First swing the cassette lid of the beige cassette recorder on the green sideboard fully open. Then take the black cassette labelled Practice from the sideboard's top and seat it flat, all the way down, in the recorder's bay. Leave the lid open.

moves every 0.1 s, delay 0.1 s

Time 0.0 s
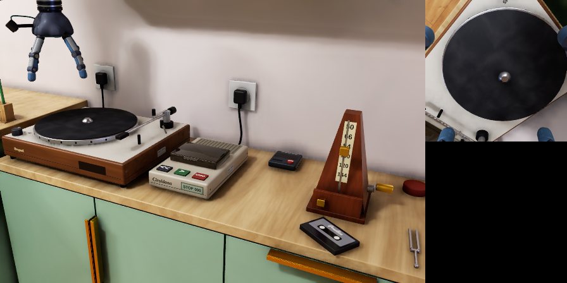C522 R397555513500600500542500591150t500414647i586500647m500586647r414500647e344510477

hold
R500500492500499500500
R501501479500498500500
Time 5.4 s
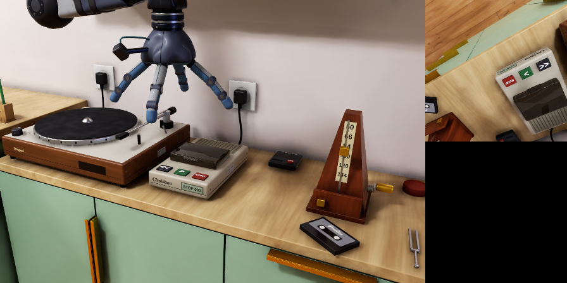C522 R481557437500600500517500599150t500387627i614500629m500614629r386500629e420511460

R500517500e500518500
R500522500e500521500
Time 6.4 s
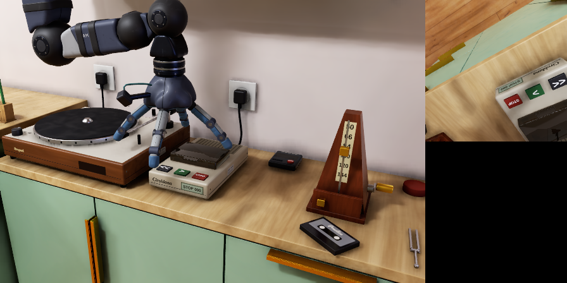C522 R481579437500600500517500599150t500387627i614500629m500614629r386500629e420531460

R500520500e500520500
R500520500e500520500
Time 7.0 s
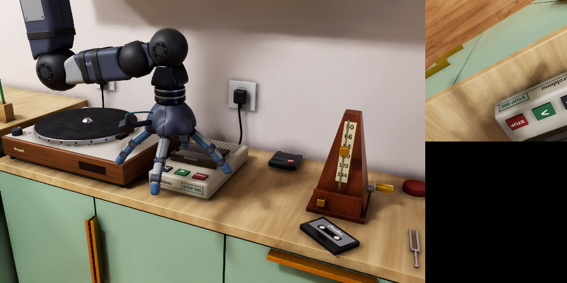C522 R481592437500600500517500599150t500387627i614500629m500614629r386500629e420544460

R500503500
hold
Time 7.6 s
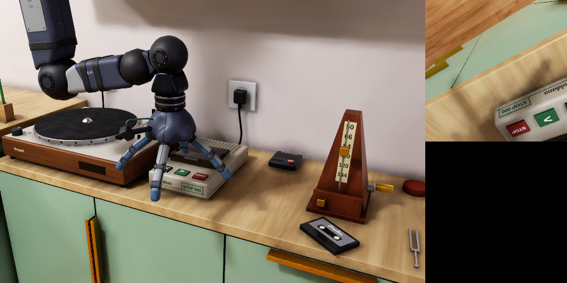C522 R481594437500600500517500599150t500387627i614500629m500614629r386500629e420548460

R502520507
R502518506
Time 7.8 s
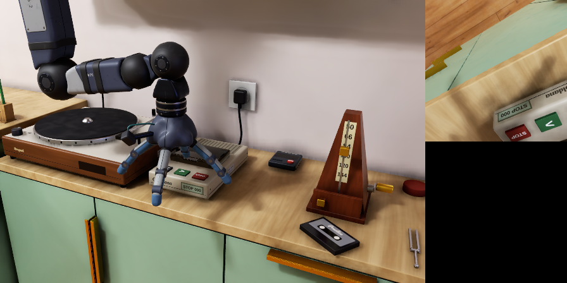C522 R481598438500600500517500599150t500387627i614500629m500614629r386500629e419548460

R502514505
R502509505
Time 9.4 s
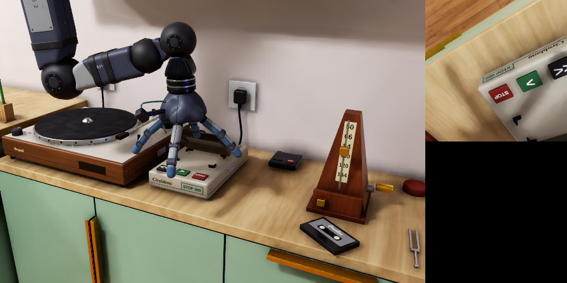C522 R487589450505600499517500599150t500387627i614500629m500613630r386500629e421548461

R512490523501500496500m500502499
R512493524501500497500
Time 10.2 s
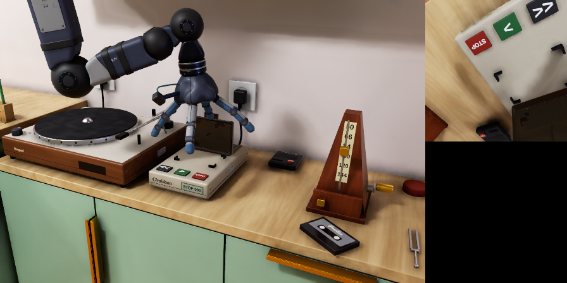C522 R495583468513599501517497599150t500387627i614500629m501611632r386500629e426548463

R501501502m499507494
Rm499508493
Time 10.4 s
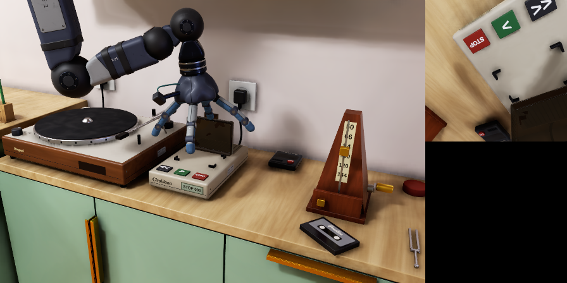C522 R495583468513599502516496599150t500387627i614500629m501609633r386500629e426548463

Rm499509492
Rm499510491
R500500500m498511490
R497498493m498512489
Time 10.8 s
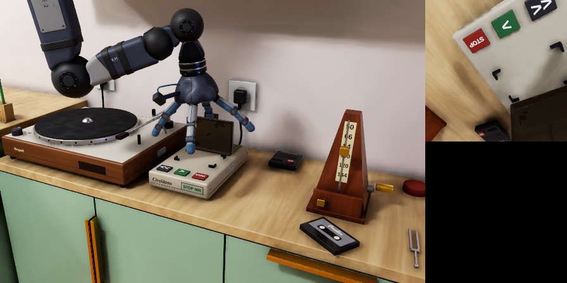C522 R495583468513599502516496599150t500387627i614500629m501609633r386500629e426548463

R494496483498501498500t500502501i498500501m499504496r502500501
R495497476t500505504i494500504m500494504r506500504
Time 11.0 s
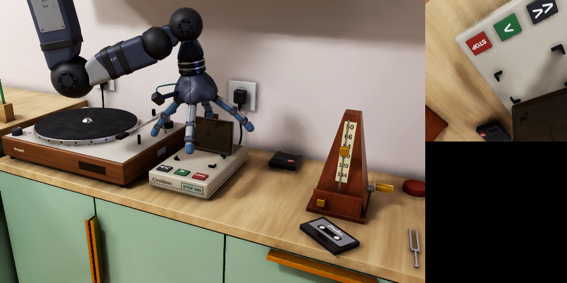C522 R495582466514599501517496599150t500387627i614500629m499614629r386500629e425548463

R501500473499502500500t500509507i491500506m501489507r509500506
R518501471499504502500t500511509i489500507m501488508r511500507
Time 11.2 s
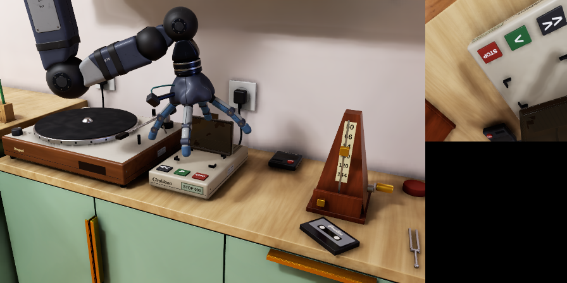C522 R494582461515599500517497598150t500390629i610500632m499610631r390500632e424548462

R531501470499505504500t500511509i488500508m500488508r512500508
R537501471500506505500t500511509i490500507m500490507r510500507
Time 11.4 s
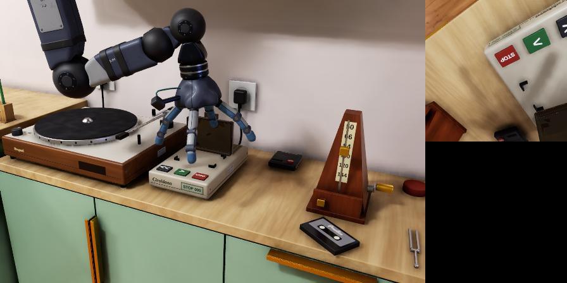C522 R499583454513599499521498598150t500397635i603500636m500603636r397500636e427548461

R537502472500506507500t500511507i490500506m500490506r509500506
R537502472501506508500t500505503i494500504m500494504
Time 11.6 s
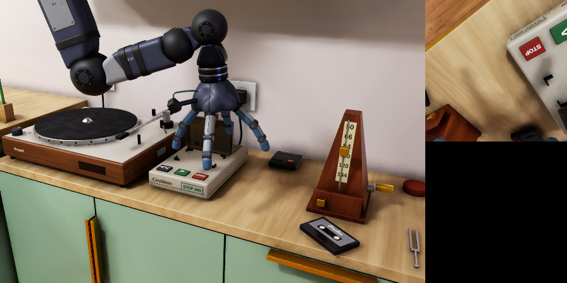C522 R507583448508600499525499597150t500403641i597500640m500597640r402500640e437545459

R538501472501506507500t500504502i494500504m500494504r507500504
R538502472500506504500i495500503m500496503
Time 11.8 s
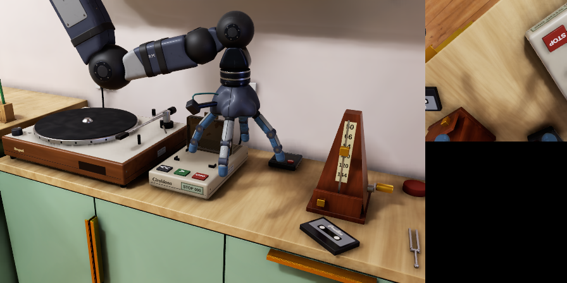C522 R515583442502600500530499595150t500408643i593500642m500593643r406500642e449541455

R537503473500506501500t500502501r504500502
R536503473500506499500t500502502m500498501
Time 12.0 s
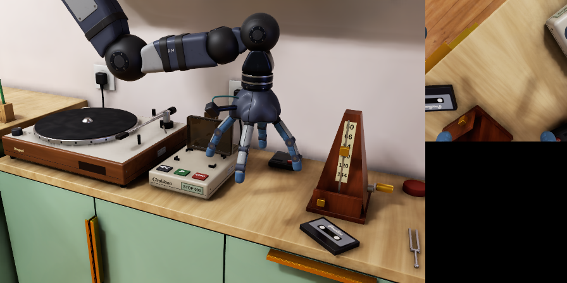C522 R524584436499600500534500594150t500409644i591500644m500591645r410500644e458536452

R535503474500505499500t500502501i492500503m500492503r507500503
R528502480499504500500t500499500i499500501m500499500r501500501
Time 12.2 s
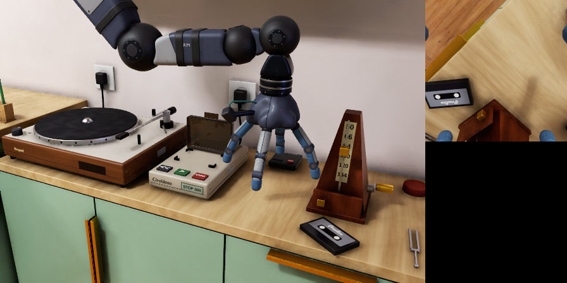C522 R532585430499600500538500592150t500410645i589500645m500589645r411500645e466530448

R519501486499503500500t500501500i498500501m500498501r501500501
R509501494500502499500i503500499m500503499r497500499
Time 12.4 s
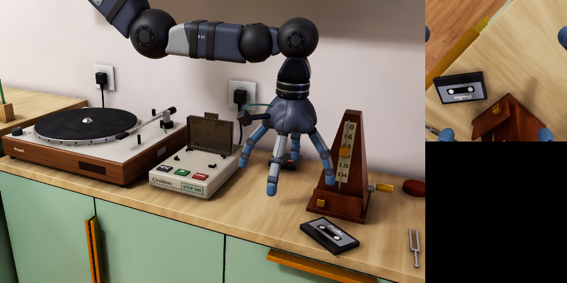C522 R538585426499600500541501591150t500410645i586500646m500586646r413500646e473523445

Rm500502499
R499501501r499500499
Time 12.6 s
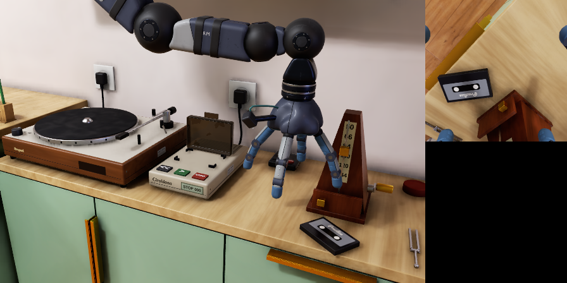C522 R539585425500600500542500591150t500411645i587500646m500588646r412500646e475520444

hold
hold
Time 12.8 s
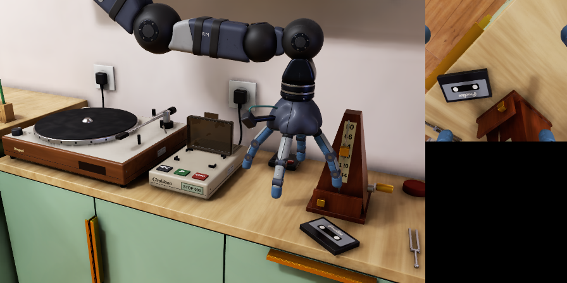C522 R539585425500600500542500591150t500411645i588500646m500588645r411500645e475520444

hold
R500502500
R500509500e500509500
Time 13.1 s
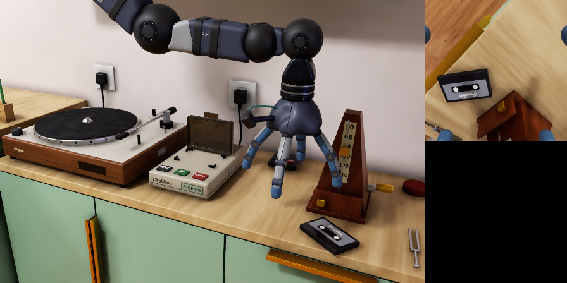C522 R539585425500600500542500591150t500411645i588500645m500589645r411500645e475520444

R500517500e500517500
R500523500e500520500
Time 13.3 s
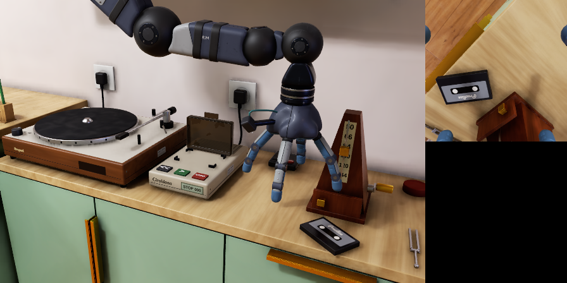C522 R539588425500600500542500591150t500411645i588500645m500589645r411500645e475522444

R501523500e501519499
R500521500e500520500
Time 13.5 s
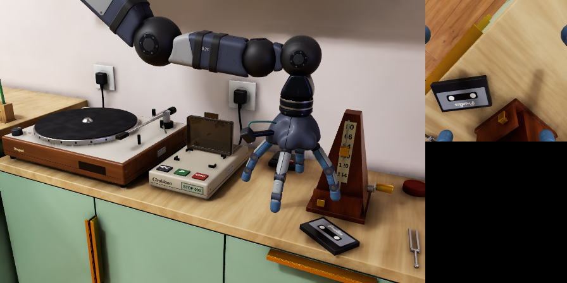C522 R539593425500600500542500591150t500411645i588500645m500589645r411500645e475526444

R500515500e499520500
R500507500e500513500
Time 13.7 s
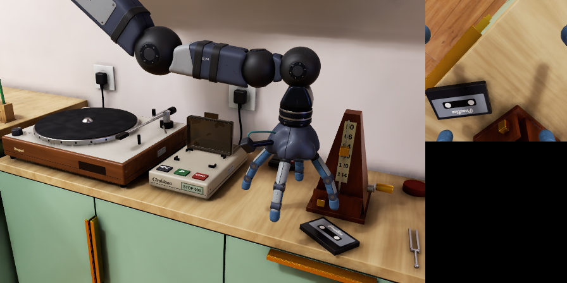C522 R539598425500600500542500591150t500411645i588500645m500589645r411500645e475531444

hold
hold
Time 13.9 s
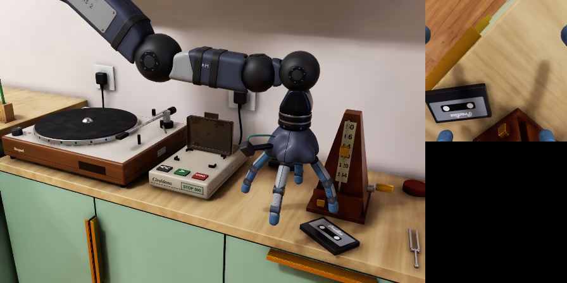C522 R539599425500600500542500591150t500411645i588500645m500589645r411500645e475534444

hold
hold
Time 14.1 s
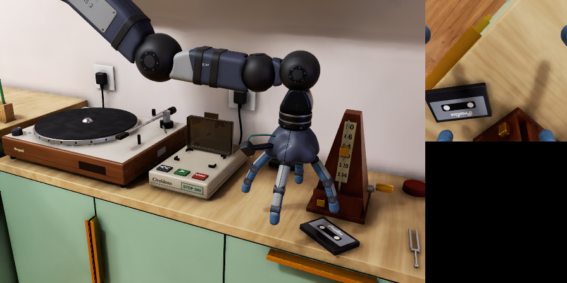C522 R539598425500600500542500591150t500411645i588500645m500589645r411500645e475534444

R500511500
R501521500
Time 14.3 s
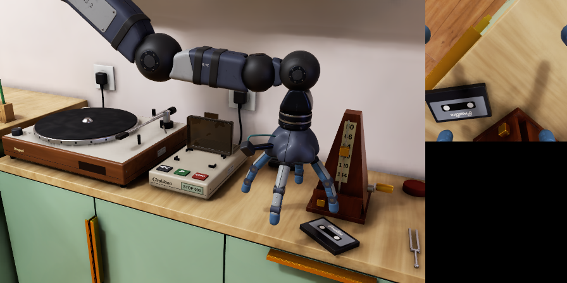C522 R539599425500600500542500591150t500411645i588500645m500589645r411500645e475534444

R501522500
R501518500
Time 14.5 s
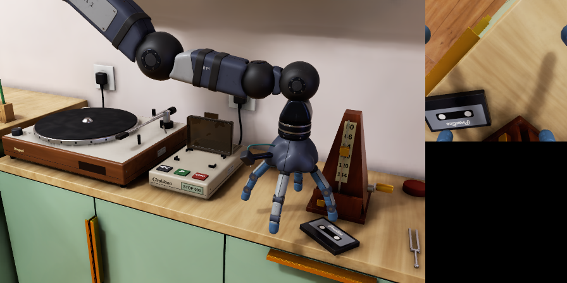C522 R539604425500600500542500591150t500411645i588500645m500589645r411500645e476533444

R500516500
R499514501
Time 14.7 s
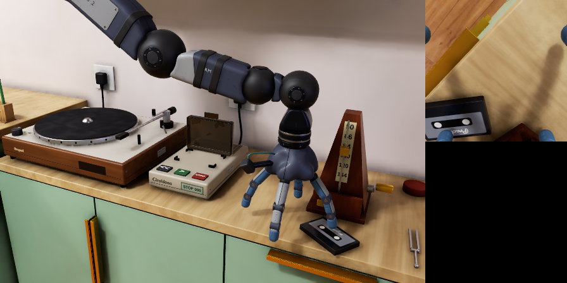C522 R539608425500600500542500591150t500411645i588500645m500589645r411500645e477532444

R493508505
R484503509
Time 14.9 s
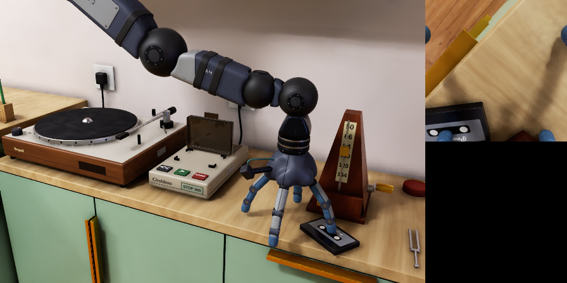C522 R539610425500600500542500591150t500411645i588500645m500589645r411500644e477531443

R478502513r501500501
R477501514
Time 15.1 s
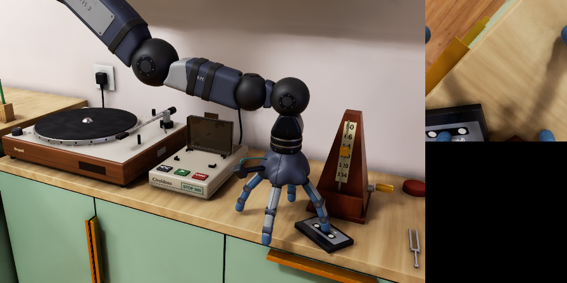C522 R535611428501600500542500591150t500411645i588500645m500589645r409500644e473536445

R476501514r503500502
R476501514r504500502
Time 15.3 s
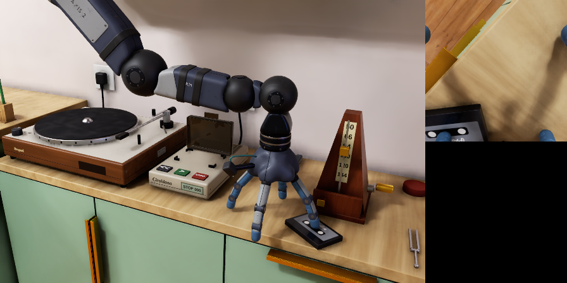C522 R531611430501600500542500591150t500411645i588500645m500589645r408500644e467542447

R479501513r505500502
R483499510
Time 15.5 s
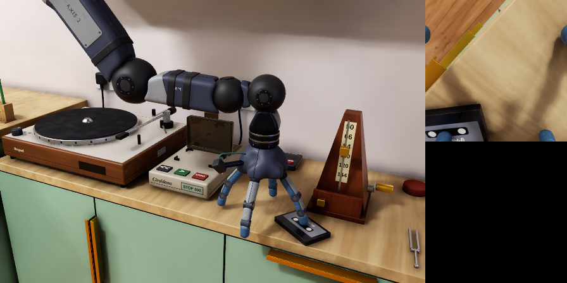C522 R526611433501600500542500591150t500411645i588500645m500589645r409500644e461547449

R491489502500498501500r505500502
R499479492500497501500
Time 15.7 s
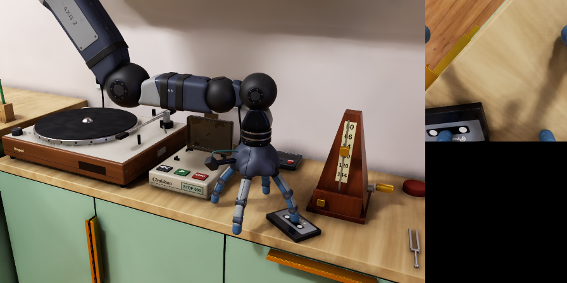C522 R522610435501600500542500591150t500411645i588500645m500589645r411500645e458549451

R508477474500494501500r500501500
R512482461500491501500r498500499
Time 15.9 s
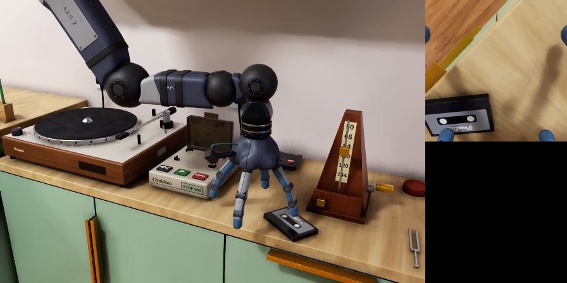C522 R523605432500600500539500592150t500411645i588500645m500589645r413500646e458549450

R511487463500491500500
R508491474500494500500
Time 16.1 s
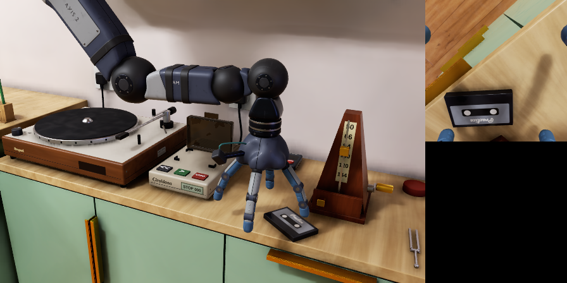C522 R526601423500600500532500595150t500411645i588500645m500589645r412500646e462545446

R503496488500497500500
R501498496500499500500
